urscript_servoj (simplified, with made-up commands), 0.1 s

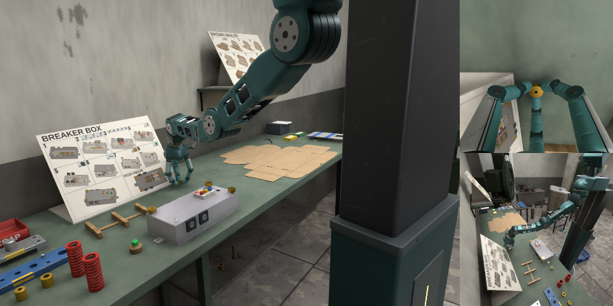R joints -1 49 41 -14 -53 -158, 690 -15 25, 0 0 -100, -96 29 0, 19, tips 0 -18 152, 16 9 152, -16 9 153. Torso joints 712. Base. Camera -319 500 433, 77 -58 -27, -62 -79 -6
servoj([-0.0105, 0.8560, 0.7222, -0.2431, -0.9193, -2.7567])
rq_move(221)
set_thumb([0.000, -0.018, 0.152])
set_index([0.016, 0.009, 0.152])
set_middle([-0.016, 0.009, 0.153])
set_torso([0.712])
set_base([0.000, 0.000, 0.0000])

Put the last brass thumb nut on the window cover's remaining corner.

servoj([-0.0106, 0.8496, 0.7917, -0.2323, -0.9812, -2.7760])
rq_move(247)
set_thumb([0.000, -0.011, 0.150])
set_index([0.009, 0.005, 0.149])
set_middle([-0.007, 0.004, 0.148])
set_base([0.000, 0.000, -0.0005])
